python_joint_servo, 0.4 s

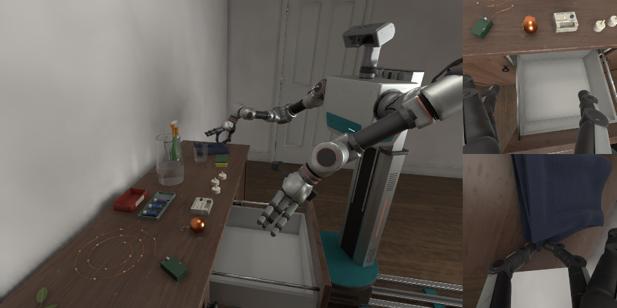R joints 20 54 -22 109 47 -74 23, 619 -471 825, 50 5 -87, 86 9 50, 10, tips 0 -15 145, 23 103 129, 0 13 147, -23 102 129. L joints -41 124 12 116 86 -15 110, 614 406 916, 49 -30 -82, -52 -85 0, 126, tips 0 76 145, 23 -103 129, 0 -74 147, -23 -102 129. Torso joints 647. Base. Camera 873 1002 1343, -20 -91 -37, -98 21 2
right.servo_j([0.352, 0.951, -0.384, 1.894, 0.827, -1.293, 0.396])
right.gripper.move(0.010)
right.move_thumb(0.000, -0.015, 0.145)
right.move_index(0.023, 0.103, 0.129)
right.move_middle(0.000, 0.013, 0.147)
right.move_ring(-0.023, 0.102, 0.129)
left.servo_j([-0.720, 2.158, 0.207, 2.031, 1.504, -0.266, 1.916])
left.gripper.move(0.126)
left.move_thumb(0.000, 0.076, 0.145)
left.move_index(0.023, -0.103, 0.129)
left.move_middle(0.000, -0.074, 0.147)
left.move_ring(-0.023, -0.102, 0.129)
torso.move(0.647)
base.move(0.000, 0.000, 0.000)

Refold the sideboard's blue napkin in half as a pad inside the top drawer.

right.servo_j([0.343, 0.955, -0.382, 1.895, 0.833, -1.284, 0.386])
right.gripper.move(0.000)
right.move_thumb(0.000, -0.005, 0.145)
right.move_index(0.023, 0.103, 0.128)
right.move_middle(0.000, 0.006, 0.146)
left.servo_j([-0.721, 2.159, 0.207, 2.030, 1.505, -0.266, 1.916])
left.move_thumb(0.000, 0.077, 0.145)
left.move_middle(0.000, -0.074, 0.146)
